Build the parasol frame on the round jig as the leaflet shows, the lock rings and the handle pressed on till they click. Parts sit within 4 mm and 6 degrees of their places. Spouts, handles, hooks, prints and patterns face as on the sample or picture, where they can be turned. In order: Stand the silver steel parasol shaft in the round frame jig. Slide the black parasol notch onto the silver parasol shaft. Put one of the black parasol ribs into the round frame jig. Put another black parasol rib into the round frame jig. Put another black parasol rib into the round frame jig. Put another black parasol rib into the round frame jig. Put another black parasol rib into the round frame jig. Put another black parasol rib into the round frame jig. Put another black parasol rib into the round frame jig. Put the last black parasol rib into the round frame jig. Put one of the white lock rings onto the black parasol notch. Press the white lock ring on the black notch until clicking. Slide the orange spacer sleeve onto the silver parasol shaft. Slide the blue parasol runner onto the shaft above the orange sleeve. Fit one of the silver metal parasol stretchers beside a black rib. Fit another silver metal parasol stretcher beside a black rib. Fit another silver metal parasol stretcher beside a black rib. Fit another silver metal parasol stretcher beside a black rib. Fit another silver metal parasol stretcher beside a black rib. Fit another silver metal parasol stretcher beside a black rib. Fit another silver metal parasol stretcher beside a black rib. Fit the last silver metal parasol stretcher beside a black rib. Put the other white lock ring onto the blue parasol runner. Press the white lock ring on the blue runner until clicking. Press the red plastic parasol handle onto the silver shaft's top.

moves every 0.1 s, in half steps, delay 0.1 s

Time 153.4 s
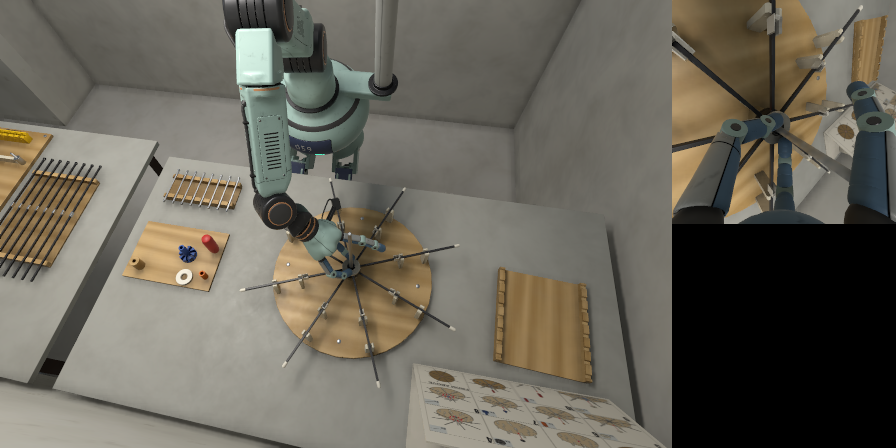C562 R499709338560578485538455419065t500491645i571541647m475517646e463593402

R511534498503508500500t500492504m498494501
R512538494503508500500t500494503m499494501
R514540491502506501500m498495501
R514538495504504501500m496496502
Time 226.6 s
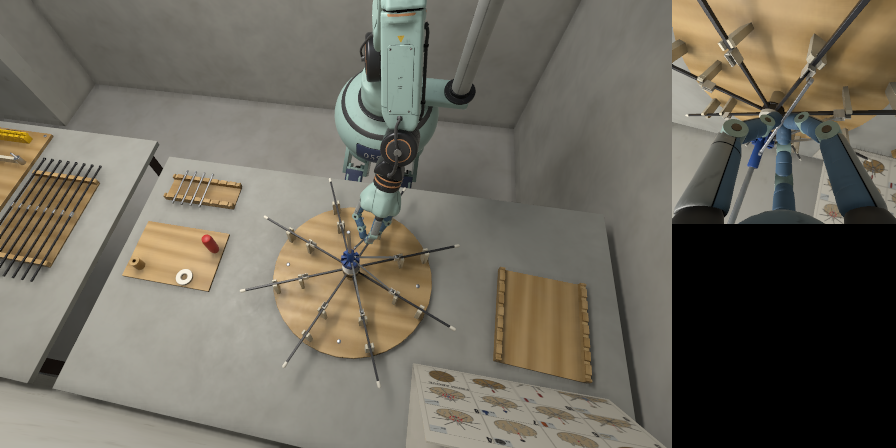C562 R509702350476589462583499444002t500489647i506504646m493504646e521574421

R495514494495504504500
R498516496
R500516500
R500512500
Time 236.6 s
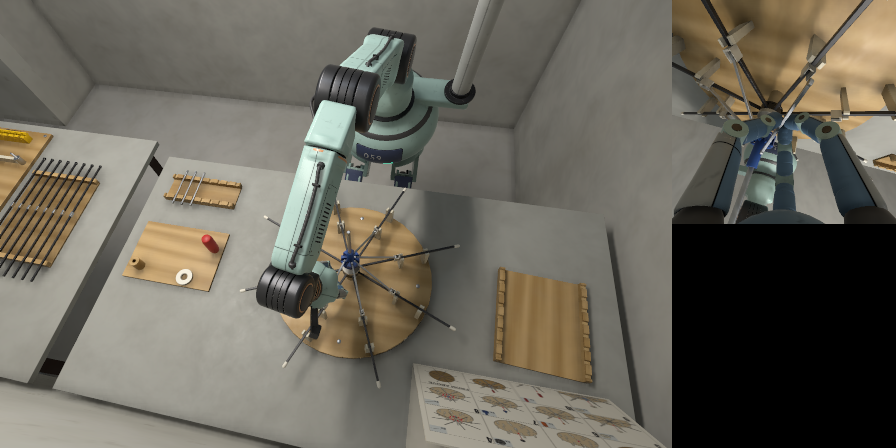C562 R488702321524590536415501553001t500489647i506505646m494505646e498619377

hold
R502502501500502500500
R503506502503504500500
R505512504504504498500
R505516504504504498500
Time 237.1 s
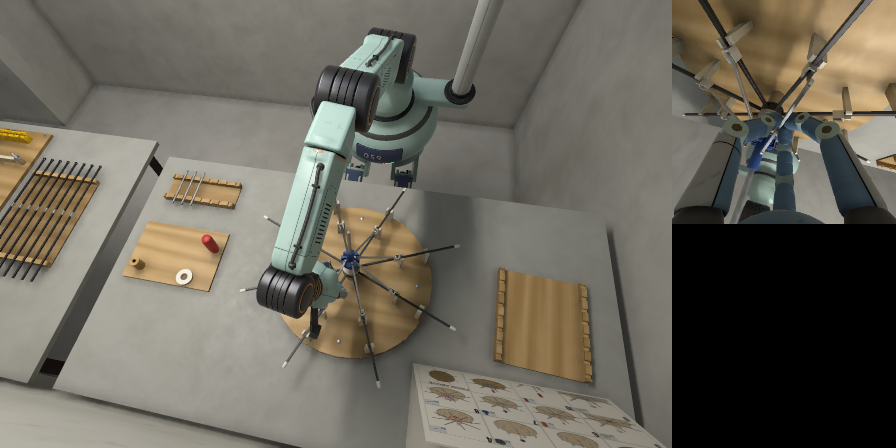C562 R488703321525590537416500555001t500489647i506505646m494505646e498619376

R503518502
R502518501
R500514500
R500510500
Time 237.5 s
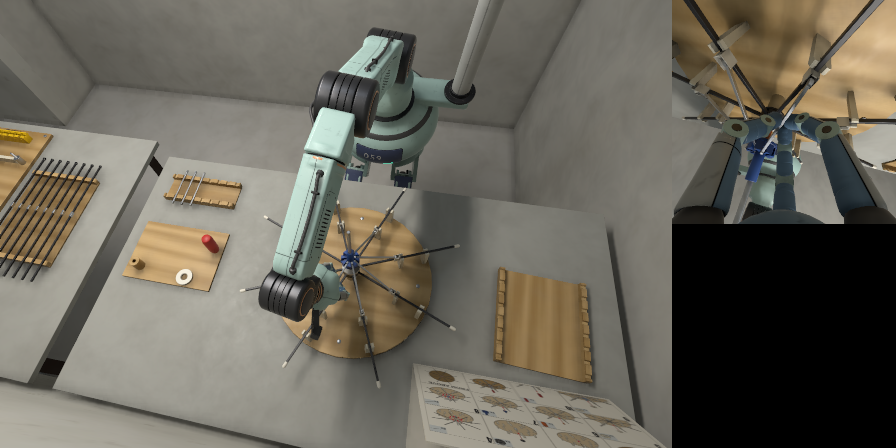C562 R489707322526589538417500556001t500489647i506505646m494505646e498621376

Rm508492494
hold
hold
Rt500505498i495496497m504496497
Rt500501500i500500501m501500500
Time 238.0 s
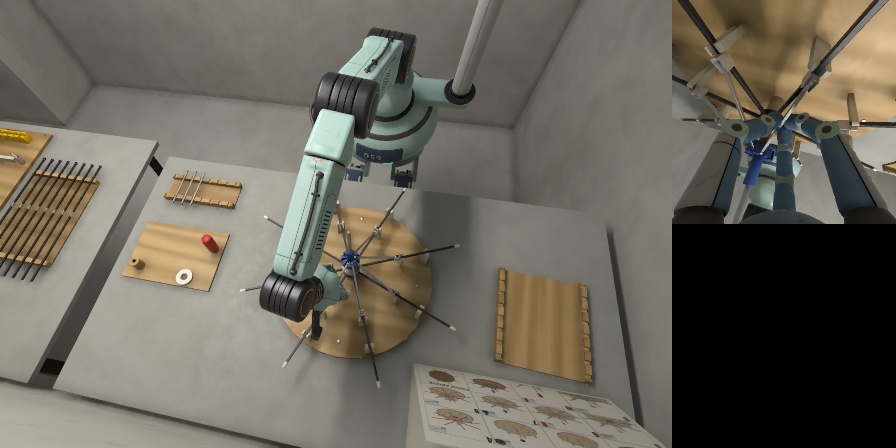C562 R489708322526589538417500556001t500489647i506505646m494505646e498622375

Rt500498500i502501500m498501500
Rt500496500i503502500m497502500
Rt500493499i508504499m492504499
Rt500494499i508504500m492503500
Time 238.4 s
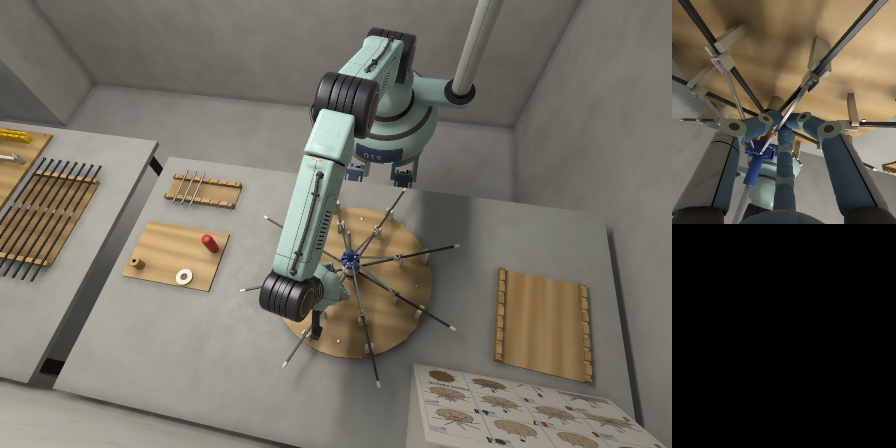C562 R489707322526589538417500556006t500487647i508506647m492506646e498622375

Rt500497499i506502500m494502500
Rt500501500
R496490495t500501500
R491470488
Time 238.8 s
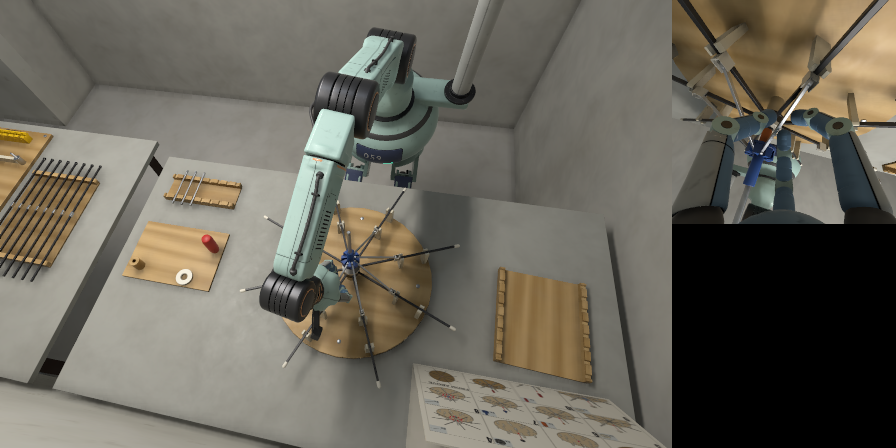C562 R489707322526589538417500556019t500482647i515509646m485509646e498622375

R482456487500498500500
R473454492
R455466513494496501500
R432486544490494503500
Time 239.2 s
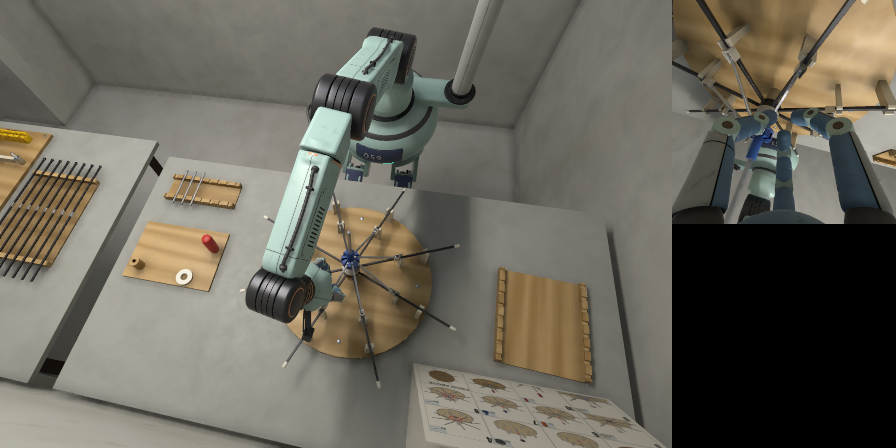C562 R484699320525589537416501555020t500482646i515509646m485509646e497623375

R417500567489492502500
R406508577488490503500
R404512580486490505500
R404512583488490506500
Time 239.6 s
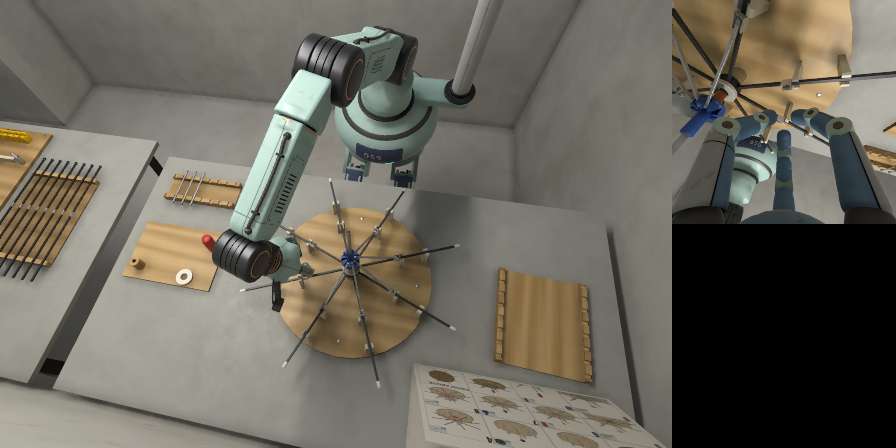C562 R465699334521593530413504549020t500482646i515509646m485509646e491610385

R406512582488488506500
R404514580488488506500
R404514580488490506500
R407512580488490506500
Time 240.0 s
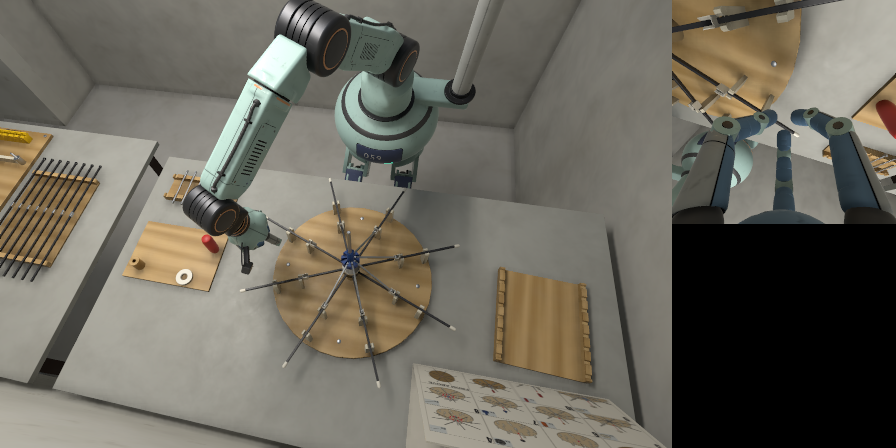C562 R447702350516596524410504543020t500482646i515509646m485509646e484602395

R407512580488488506500
R407512580488488506500
R405512579490490507500
R405512579490490507500
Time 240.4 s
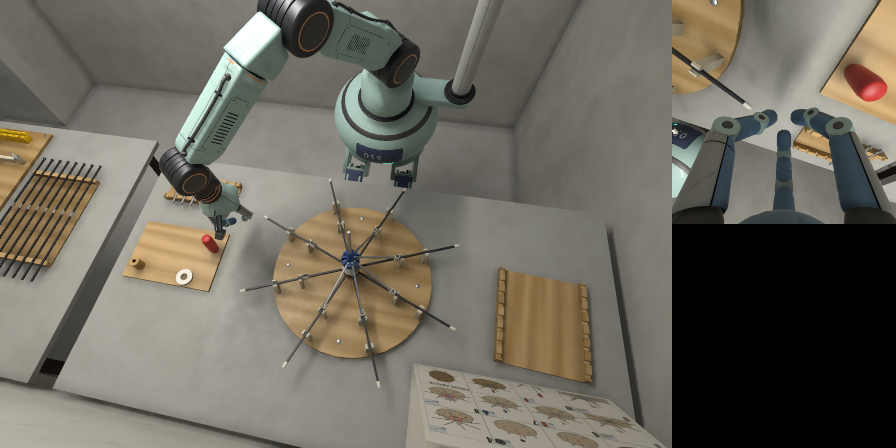C562 R424705369510598514406504534020t500482646i515509646m484509646e477598405

R407514580490490507500
R406514582490488507500
R404514580490488507500
R405516579488490509500
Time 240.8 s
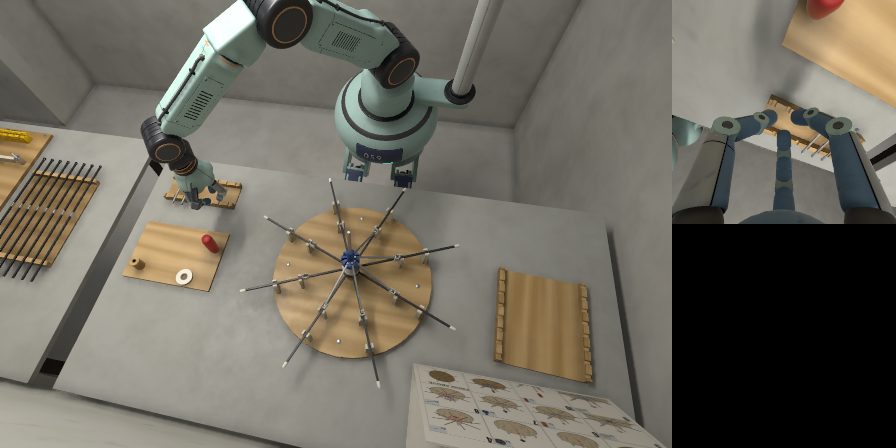C562 R403708387504600507403503526020t500482646i515509646m484509646e468599413

R414524573490490507500
R426532564492492507500
R448540546495494506500
R477544520
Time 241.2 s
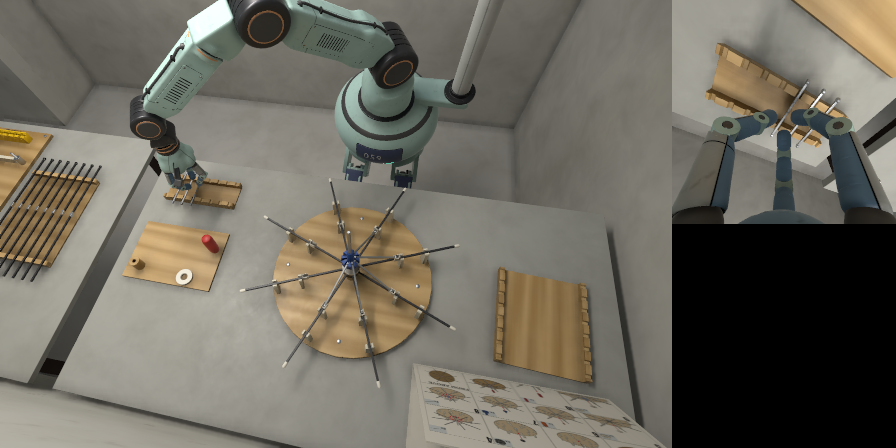C562 R385714402500600500402500520020t500482646i515509646m484509646e457605421

R494534505
hold
hold
hold
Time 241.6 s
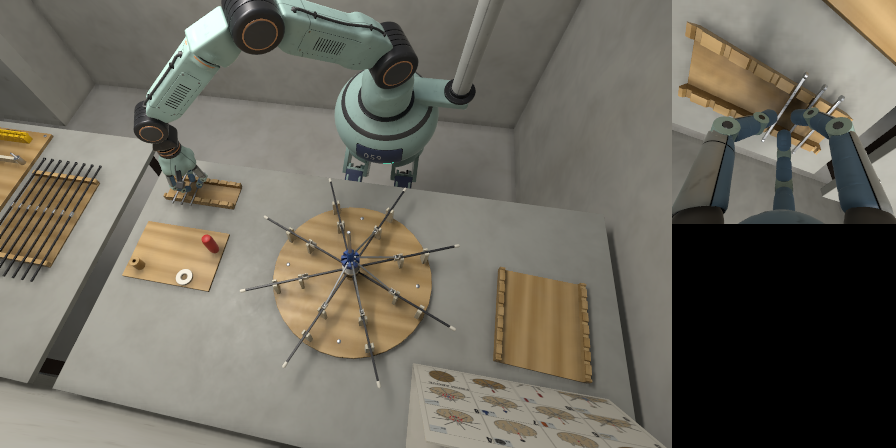C562 R383719403498600500402498519020t500482646i515509646m484509646e454609422

R501500498
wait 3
R500506500498500499500
R500512500
R499520502
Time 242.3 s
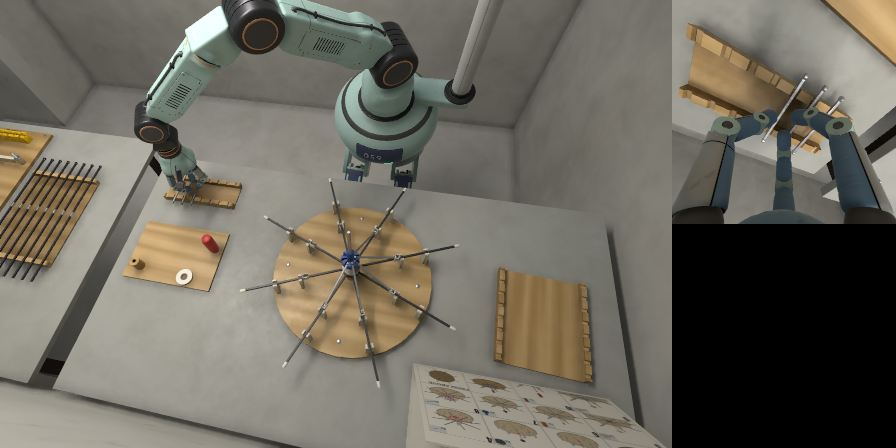C562 R384720403498600499402499519020t500482646i515509646m484509646e454609422

R500524500
R500522500
R500514500
R500506500
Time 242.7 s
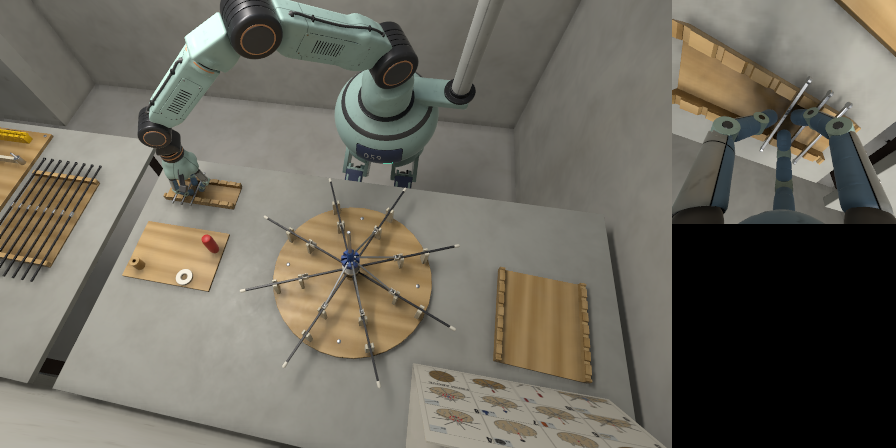C562 R384724403499600499402499519020t500482646i515509646m484509646e452611422

R500502500
hold
hold
Rt500505500i496498500m503498500
hold
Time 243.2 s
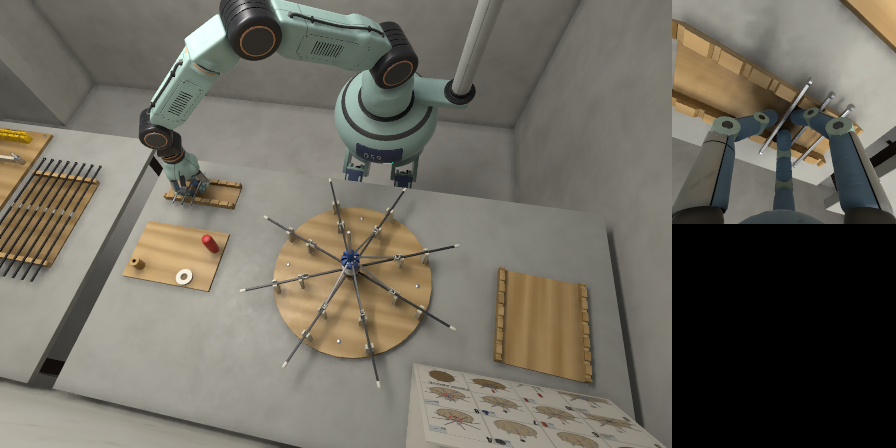C562 R383725403499600499402499519019t500483646i515509646m485509646e452612422

Rt500505500i496498500m503498500
Rt500505500i496497500m504498500
Rt500505500i496497500
Rt500499500i496497500m504498500
